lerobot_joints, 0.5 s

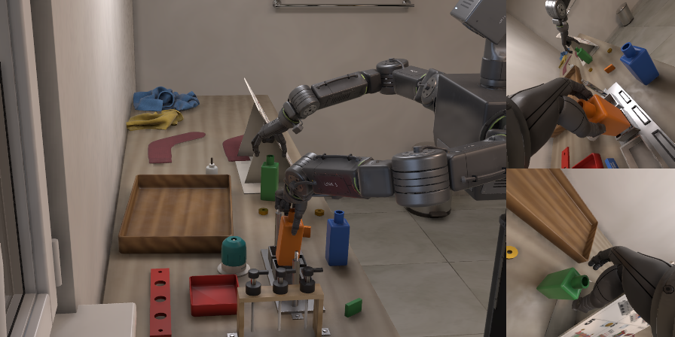R joints 24 87 -35 109 47 -63 46, 469 -502 146, -8 -24 -97, 95 -31 0, 66, tips 13 0 104, 20 79 105, 5 79 105, -9 34 56, -18 32 50. L joints 93 34 -107 99 114 -35 -43, 496 4 152, 10 -11 -99, 1 99 -11, 42, tips 13 -11 105, 20 -66 105, 6 -66 105, -9 -35 47, -18 -35 43. Torso joints 711. Base. Camera 783 1461 835, -12 -93 -35, -99 13 2
{"right_j1.pos": 24.4, "right_j2.pos": 86.6, "right_j3.pos": -34.8, "right_j4.pos": 108.8, "right_j5.pos": 46.7, "right_j6.pos": -63.0, "right_j7.pos": 45.7, "right_grip.pos": 82, "right_thumb_x.pos": 12.8, "right_thumb_y.pos": -0.2, "right_thumb_z.pos": 104.3, "right_index_x.pos": 19.6, "right_index_y.pos": 78.6, "right_index_z.pos": 105.3, "right_middle_x.pos": 5.4, "right_middle_y.pos": 79.1, "right_middle_z.pos": 105.3, "right_ring_x.pos": -8.5, "right_ring_y.pos": 34.0, "right_ring_z.pos": 56.0, "right_little_x.pos": -17.6, "right_little_y.pos": 32.3, "right_little_z.pos": 50.0, "left_j1.pos": 93.0, "left_j2.pos": 34.2, "left_j3.pos": -107.1, "left_j4.pos": 98.6, "left_j5.pos": 114.1, "left_j6.pos": -35.0, "left_j7.pos": -43.1, "left_grip.pos": 52, "left_thumb_x.pos": 13.0, "left_thumb_y.pos": -11.3, "left_thumb_z.pos": 104.7, "left_index_x.pos": 20.3, "left_index_y.pos": -65.9, "left_index_z.pos": 105.4, "left_middle_x.pos": 5.7, "left_middle_y.pos": -66.2, "left_middle_z.pos": 105.3, "left_ring_x.pos": -8.8, "left_ring_y.pos": -35.1, "left_ring_z.pos": 46.9, "left_little_x.pos": -18.3, "left_little_y.pos": -34.7, "left_little_z.pos": 42.7, "t1.pos": 711.2, "forward.pos": 0.0, "left.pos": 0.0, "turn_left.pos": 0.0}

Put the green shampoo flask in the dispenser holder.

{"right_j1.pos": 21.4, "right_j2.pos": 83.7, "right_j3.pos": -37.2, "right_j4.pos": 106.4, "right_j5.pos": 40.9, "right_j6.pos": -59.4, "right_j7.pos": 49.0, "right_grip.pos": 59, "right_thumb_x.pos": 12.9, "right_thumb_y.pos": 10.2, "right_thumb_z.pos": 104.3, "right_index_x.pos": 19.5, "right_index_y.pos": 69.2, "right_index_z.pos": 105.3, "right_middle_x.pos": 5.4, "right_middle_y.pos": 69.8, "right_middle_z.pos": 105.3, "right_ring_x.pos": -8.6, "right_ring_y.pos": 33.3, "right_ring_z.pos": 56.5, "right_little_x.pos": -17.3, "right_little_y.pos": 32.3, "right_little_z.pos": 50.0, "left_j1.pos": 94.9, "left_j2.pos": 33.8, "left_j3.pos": -110.1, "left_j4.pos": 100.2, "left_j5.pos": 111.6, "left_j6.pos": -31.7, "left_j7.pos": -40.4, "left_grip.pos": 34, "left_thumb_x.pos": 15.7, "left_thumb_y.pos": -42.6, "left_thumb_z.pos": 96.4, "left_index_x.pos": 18.5, "left_index_y.pos": -49.7, "left_index_z.pos": 102.1, "left_middle_x.pos": 4.4, "left_middle_y.pos": -50.9, "left_middle_z.pos": 101.0, "left_ring_x.pos": -9.0, "left_ring_y.pos": -35.3, "left_ring_z.pos": 46.8, "left_little_x.pos": -18.0, "left_little_y.pos": -34.7, "left_little_z.pos": 42.6, "t1.pos": 710.5, "forward.pos": -0.1, "left.pos": 0.0, "turn_left.pos": 0.0}
